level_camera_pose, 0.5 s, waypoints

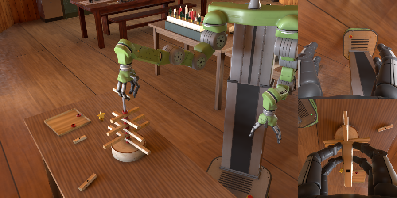R -142 738 1382, 0 100 0, -75 0 -66, 19, tips 18 -17 146, 18 18 145, -18 18 145, -18 -18 145. L 588 1041 1392, 0 100 0, -88 0 47, 126, tips 18 74 147, 18 -74 147, -18 -74 147, -18 74 147. Base. Camera 1131, -3 48 88, 100 6 0
R464685595500600500425500434019t500500500i500500500m500500500r500500500 L647760598500600500412500547126t500500500i500500500m500500500r500500500 B500500500

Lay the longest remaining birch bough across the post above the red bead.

R464688599500600500425501434005t500520491i500468484m500470485r500531485
